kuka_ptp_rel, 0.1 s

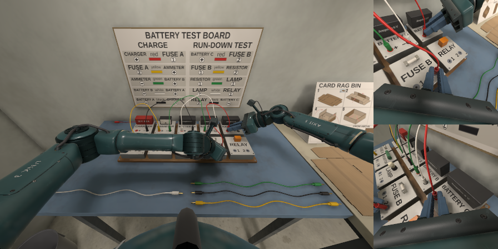R joints 75 53 -86 76 -52 46 -63, 598 -219 70, 35 70 -62, 90 -44 1, 11. L joints 75 13 -92 103 -144 52 54, 467 -140 72, 49 -59 -64, -77 -64 0, 10. Torso joints 349. Base. Head 0 38. Camera 114 1 470, 79 0 -62, 0 -100 0

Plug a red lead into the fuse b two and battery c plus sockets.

R: PTP_REL {A1 -0.76, A2 -0.37, A3 0.18, A4 -0.68, A5 0.24, A6 -0.17, A7 -0.81}
R: GRIP(0.4)
L: PTP_REL {A1 -0.47, A2 -0.09, A3 -0.18, A4 -0.44, A5 -0.40, A6 -0.36, A7 -0.07}
L: GRIP(0.4)
